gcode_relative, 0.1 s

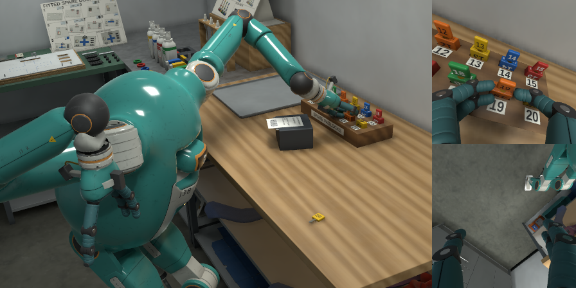R 202 -464 254, 0 0 -100, 0 100 0, 126, tips 0 -75 146, 12 74 147, -12 74 147. L 482 560 70, 58 53 -63, 79 -56 25, 28, tips 0 23 129, 12 -22 130, -12 -22 130. Base. Camera 712 -1125 818, -35 82 -45, 93 36 -8

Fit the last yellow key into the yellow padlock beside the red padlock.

T2 G91 G1 X-0.5 Y-1.9 Z3.5
